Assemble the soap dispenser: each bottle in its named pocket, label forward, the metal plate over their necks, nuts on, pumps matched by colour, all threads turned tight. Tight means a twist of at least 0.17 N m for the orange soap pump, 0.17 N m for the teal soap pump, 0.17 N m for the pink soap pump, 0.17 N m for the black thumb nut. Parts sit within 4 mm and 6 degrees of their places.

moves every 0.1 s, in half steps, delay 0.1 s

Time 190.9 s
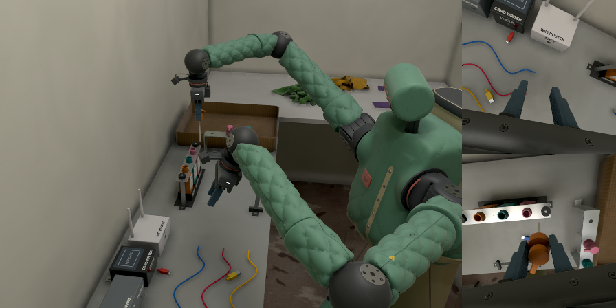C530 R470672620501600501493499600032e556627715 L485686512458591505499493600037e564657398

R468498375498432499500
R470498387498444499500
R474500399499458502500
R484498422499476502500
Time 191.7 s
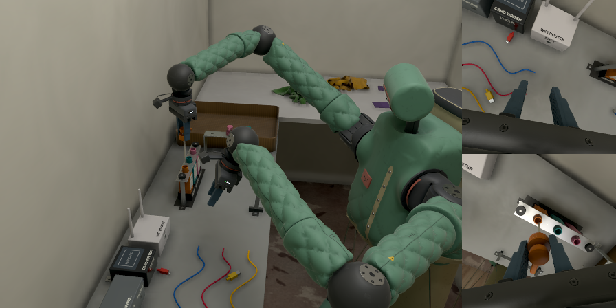C530 R460672584500600501443499582032e535614687 L485686512458591506499493600037e564657398

hold
R503496499
hold
hold
hold
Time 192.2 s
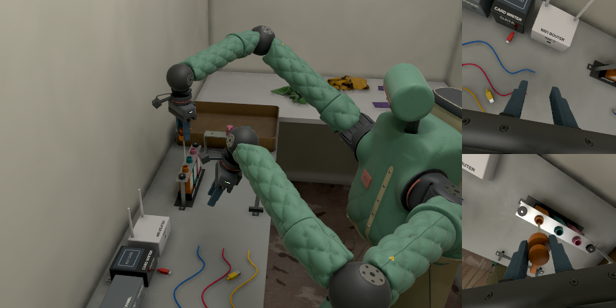C530 R460672584500600500443500582032e534614687 L485686512458591506499493600037e564657398

R503500499
R503506499
R502520501
R502534501501500503500
R503556499
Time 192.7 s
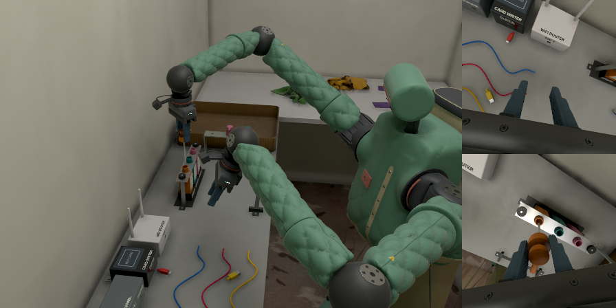C530 R460674584500600500443500582032e534615687 L485686512458591506499493600037e564657398

R503570499
R501576498e472536495
R503574499
R503560499
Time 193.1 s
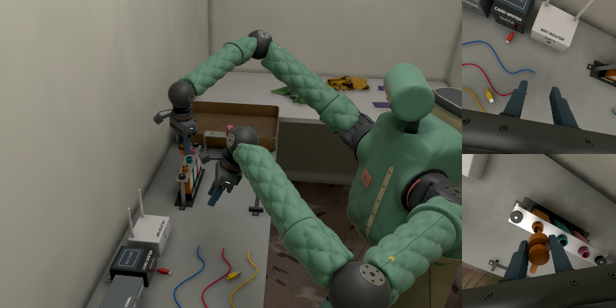C530 R459689584500600500443499582032e531620688 L485686512458591506499493600037e564657398

R503546499
R503532499
R503524499
R503514499
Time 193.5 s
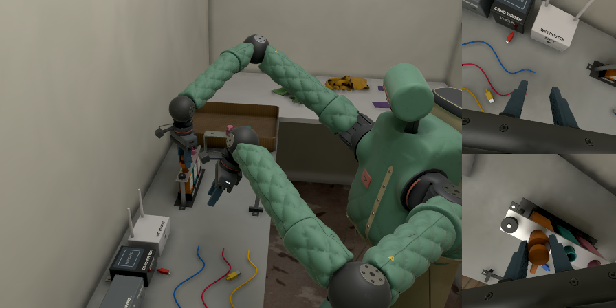C530 R459700584499600500443499582032e529623688 L485686512458591506499493600037e564657398

R503506499
hold
hold
R502502501500522500500
R501502498500550500500
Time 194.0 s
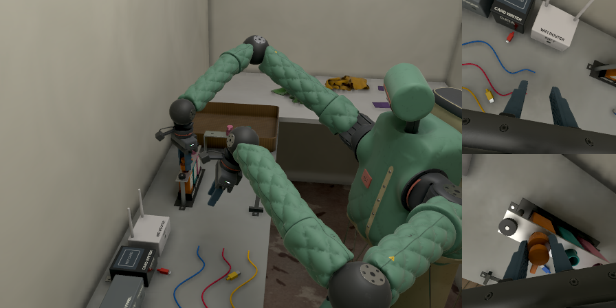C530 R459702584499600500443500582032e529624688 L485686512458591506499493600037e564657398

R503500499500582500500
R503500499499606502500
R503500499499614502500e497476475
R503500499502618501500
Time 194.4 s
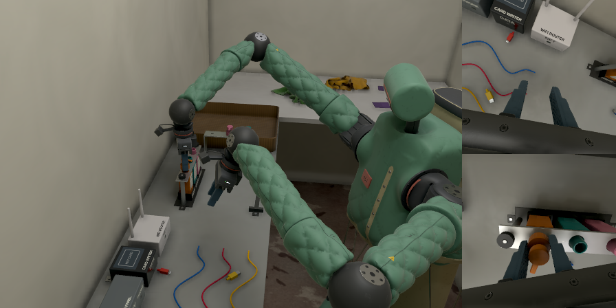C530 R459703584500600500483500599032e530619686 L485686512458591506499493600037e564657398

R502500501500620500500
R503500499499618502500
R503500499501618503500
R503500499502616501500
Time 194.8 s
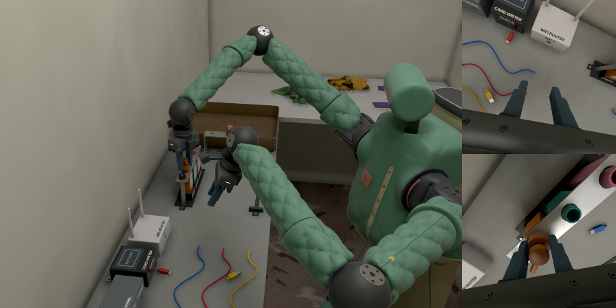C530 R459703584500600500572500569032e532612682 L485686512458591506499493600037e564657398

R502500501500618500500
R502500501500620500500
R502500501502616501500
R503500499502616501500e507450440
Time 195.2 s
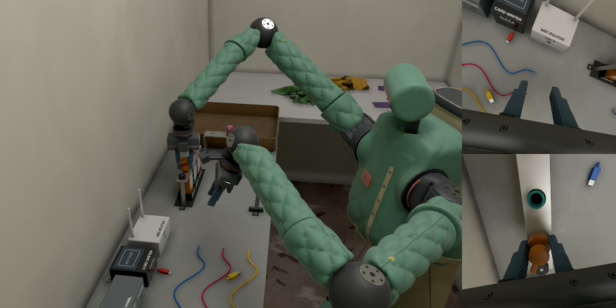C530 R459703584500600500600500491032e536603676 L485686512458591506499493600037e564657398

R503498499502616501500
R502498501502612501500
R502498501502610501500e497482464
R502498501501610503500e489502485
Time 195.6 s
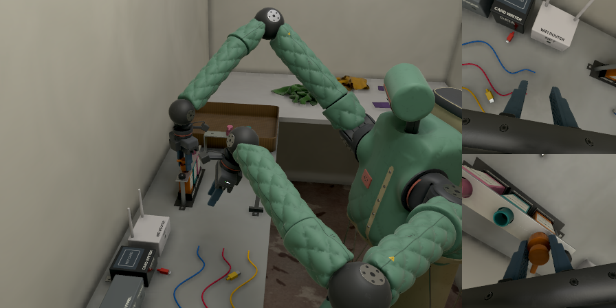C530 R459703584500600500559500419032e540592666 L485686512458591506499493600037e564657398

R502498501499610502500e487508490
R502498501500610500500e486506488
R502498501500612500500e486506488
R503498499502610501500e485508490
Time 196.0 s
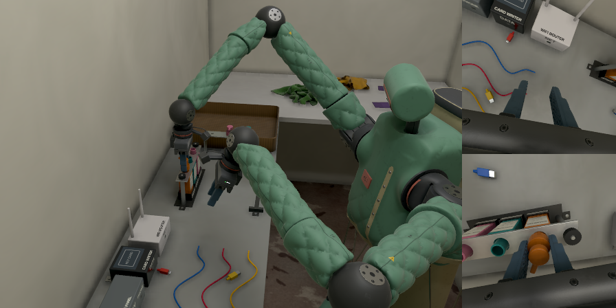C530 R459703584500600500481500402032e540591665 L485686512458591506499493600037e564657398

R503498499502610501500e485510490
R502498501499612502500e484510491
R502496501499610502500e486508492
R502496501500610500500e485508490
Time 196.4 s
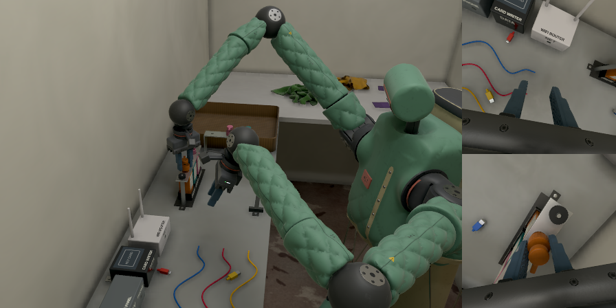C530 R459703584500600500415500447032e540591665 L485686512458591506499493600037e564657398

R503496499500600500500e482516497
R503496499502580501500e474532516
R503496499501554503500e472540521
R502498501499526502500
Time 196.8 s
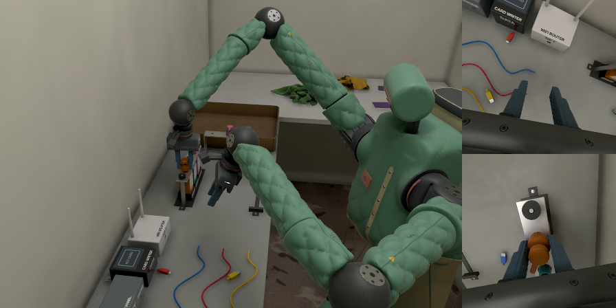C530 R459703584500600500401500515032e539593667 L485686512458591506499493600037e564657398

hold
hold
hold
R503496499502500501510
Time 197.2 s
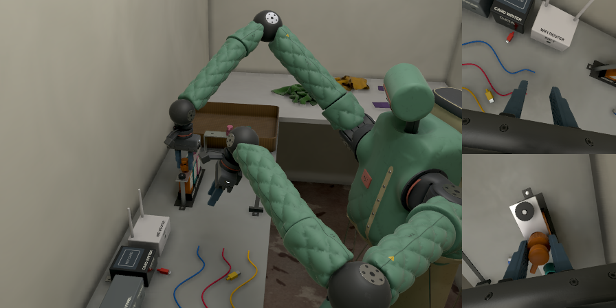C530 R459703584500600500404500527032e538596670 L485686512458591506499493600037e564657398

hold
hold
hold
R503492499e484514496
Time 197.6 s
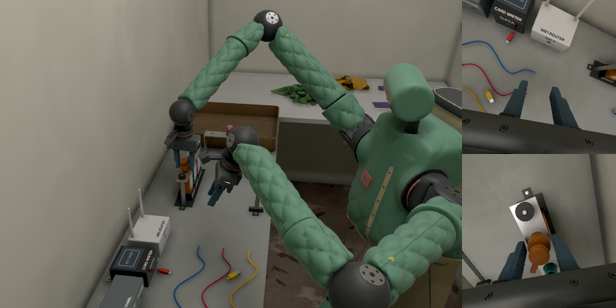C530 R459703584500600501404499527042e538595670 L485686512458591506499493600037e564657398

R503480499e485518505
R503468499e487522512
R503458499e486526518
R503456499e484530517
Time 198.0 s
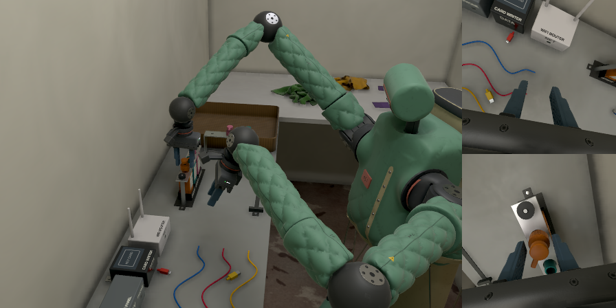C530 R459700584499600501404499527042e538597673 L485686512458591506499493600037e564657398

R503460499e485524511
R503474499500488500500e484522507
R503486499500464500500e479526504
R503494499500436500500e475534507
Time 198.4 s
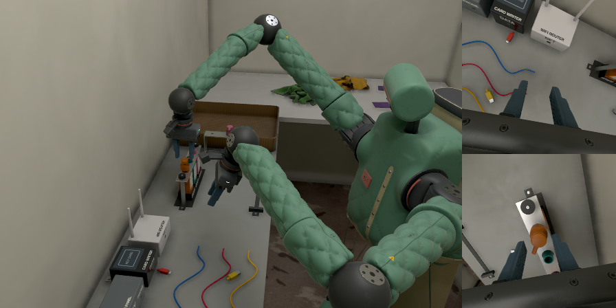C530 R459693584499600501403499526042e538601678 L485686512458591506499493600037e564657398

R503498499500410500500
R503498499501394498500
R503496499501388498500e470550512
R503496497500386500500
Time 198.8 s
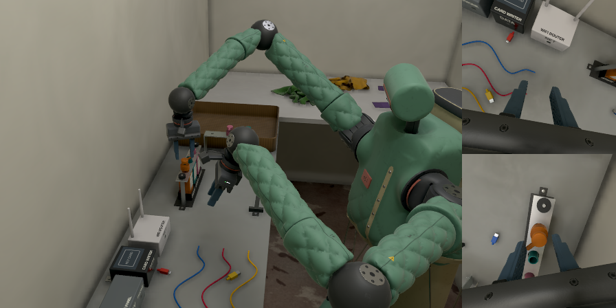C530 R459692584500600500407500463042e535608682 L485686512458591506499493600037e564657398

R503498499500386500500
R503496499502388501500
R503496499502390501500
R503498497500398500500
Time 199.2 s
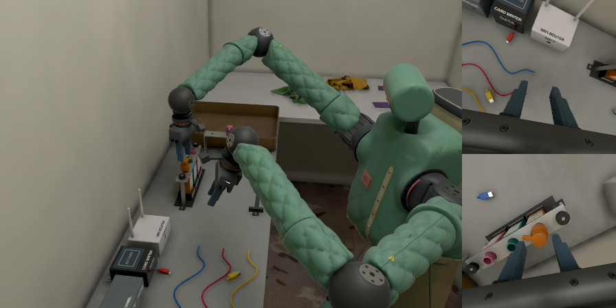C530 R459692584499600500466500406042e533616686 L485686512458591506499493600037e564657398

R503496499501394498500
R503496499501392498500
R503496499500388500500e478534500
R503498499500388500500
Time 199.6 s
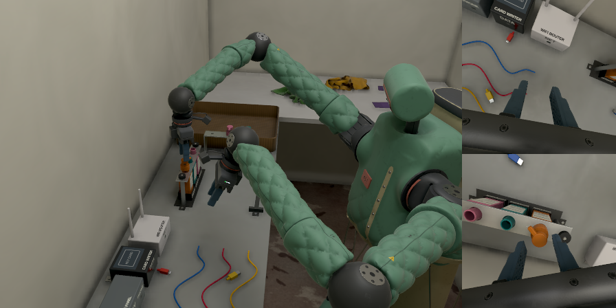C530 R459692584500600500543500410042e531621688 L485686512458591506499493600037e564657398

R503498499502388501500e479532498
R503496497502384501500
R503496499500384500500e479534498
R503498499501386498500
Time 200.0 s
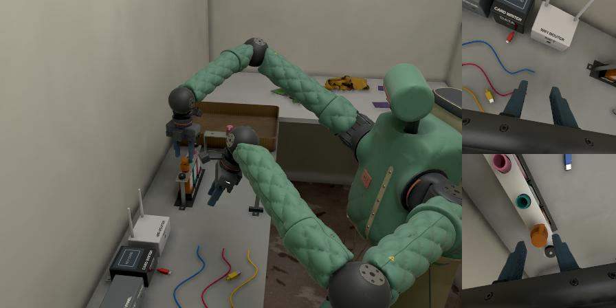C530 R459692584499600501593501462042e528627690 L485686512458591506499493600037e564657398

R503498499500386500500
R503496497500384500500e483528495
R503496499502386501500
R503498499502386501500e483528495
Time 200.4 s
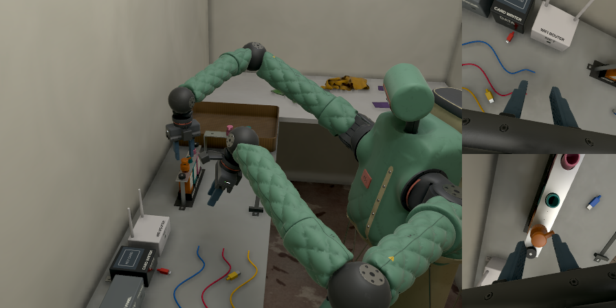C530 R459692584500600500584500554042e527633692 L485686512458591506499493600037e564657398

R503496499500388500500
R503498499501386498500e483524493
R503498499500386500500
R503510499500386500500e483532495
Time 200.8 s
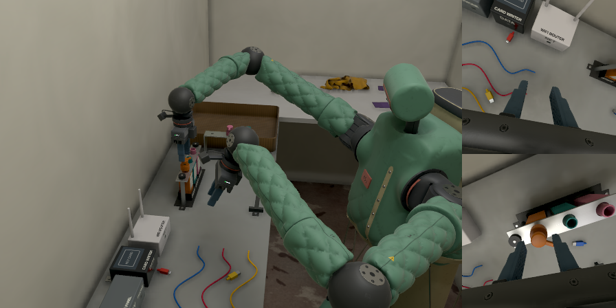C530 R459692584500600500525500597042e525637692 L485686512458591506499493600037e564657398

R503522499500386500500
R503536499500406500500e489506489
R503540497500430500500e498474484
R503532497502460501500e499470482
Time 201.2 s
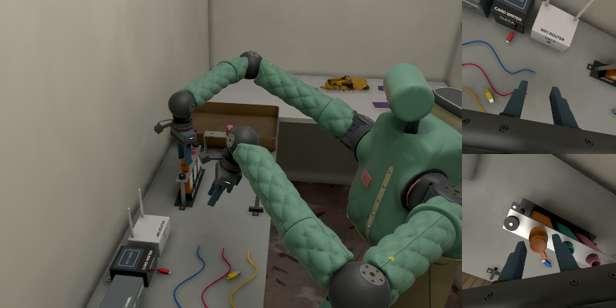C530 R459696584500600500447500585042e524641693 L485686512458591506499493600037e564657398

R503522499502484501500e496480483
R502510501500498500500e494494489
R502500501500500500485
R503496499
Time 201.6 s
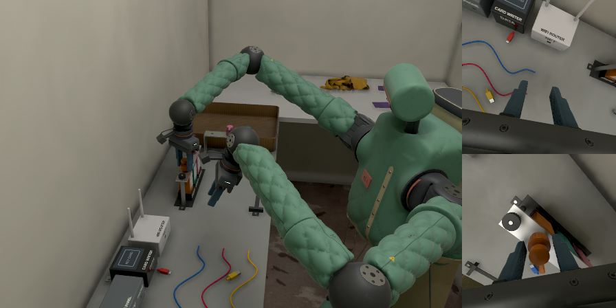C530 R459703584500600501427499568042e525636692 L485686512458591506499493600037e564657398

hold
hold
R503496499500504500500
R503496499500524500494e500472483
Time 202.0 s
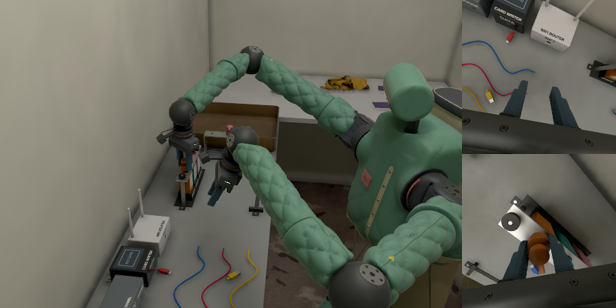C530 R459703584500600501427499568032e525636692 L485686512458591506499493600037e564657398

R503496499499548502500
R503496499499578502500
R500496500499600502500
R500496500499610502500
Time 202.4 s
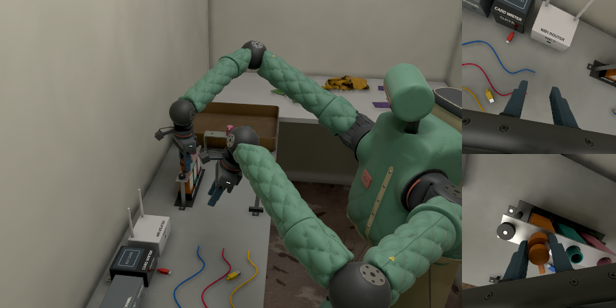C530 R459703584500600500463500593032e527630690 L485686512458591506499493600037e564657398

R503496499499614502500
R503496499501616503500
R501496498501614503500
R501496498499610502500e498476478
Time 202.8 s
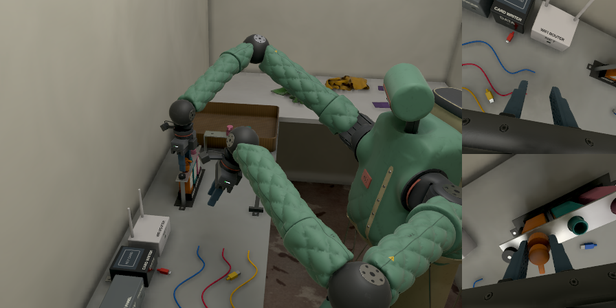C530 R459703584500600500535500594032e529623687 L485686512458591506499493600037e564657398

R501496498499606502500e491494484
R503496499499604502500
R503496499501606503500
R503496499501612503500e498472471
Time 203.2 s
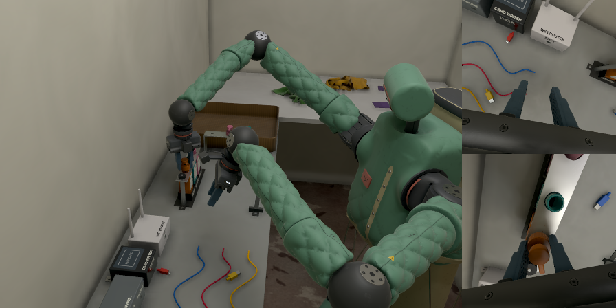C530 R459703584500600500595500531032e530619685 L485686512458591505499493600037e564657398

R501496498501614503500
R500496500501616503500
R500498500501618503500
R502496501501620503500
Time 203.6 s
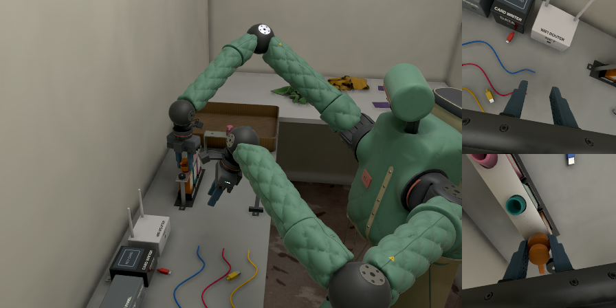C530 R459703584501600500591500459032e533611681 L485686512458591506499493600037e564657398

R502496501501622503500
R502496501501622503500
R502496501502622501500
R502496501502620501500
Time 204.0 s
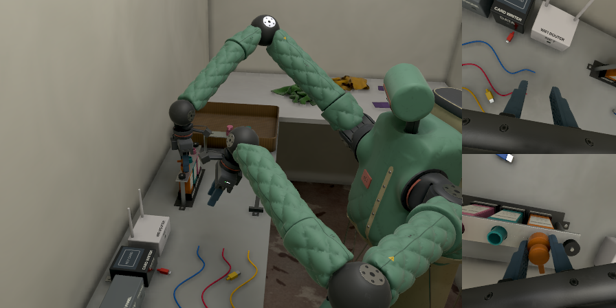C530 R459704584500600499516499401032e536601674 L485686512458591506499493600037e564657398

R502496501502618501500
R503496499504612501500e498474452
R503496499502610501500e488496471
R502498501502608501500e484506485
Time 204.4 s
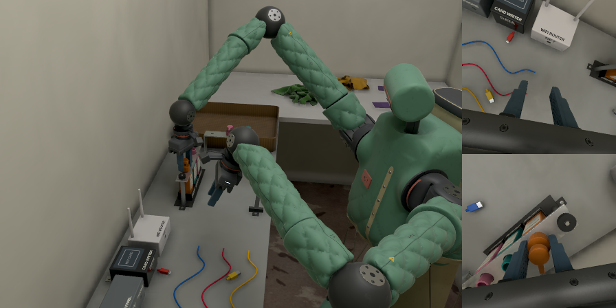C530 R459704584499600500436500423032e540591665 L485686512458591506499493600037e564657398

R503496503500610500500e483508489
R504498501500610500500e483508489
R503496499500600500500e480516496
R503496499502580501500e473534513
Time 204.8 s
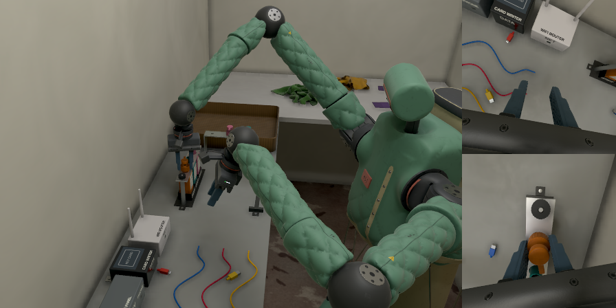C530 R459704584500600500400500494032e540591665 L485686512458591506499493600037e564657398

R502496501502554501500e473540519
R502498501500528500500
hold
R503496499
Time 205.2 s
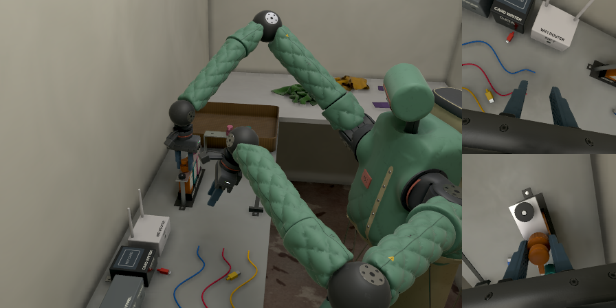C530 R459704584500600500404500527032e538596670 L485686512458591506499493600037e564657398

hold
R503496499500500500510
hold
hold
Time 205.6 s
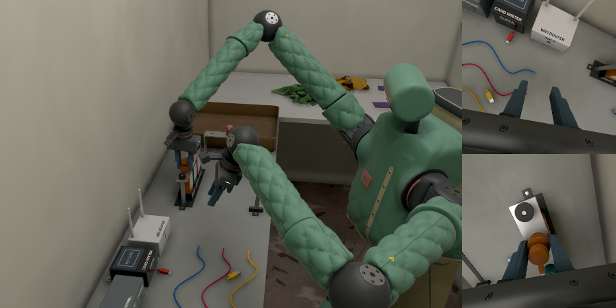C530 R459704584500600500404500527042e538596670 L485686512458591506499493600037e564657398

hold
R503490499e485512494
R503480499e486516503
R503468499e487520510
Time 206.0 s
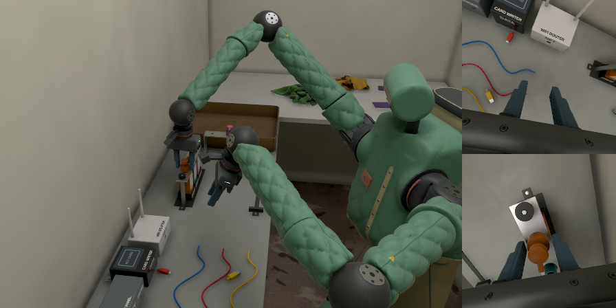C530 R459703584500600500404500527042e538596670 L485686512458591506499493600037e564657398

R503458499e486528518
R503456499502488501500e480542529
R503462499502466501500e477544525
R503474499500440500500
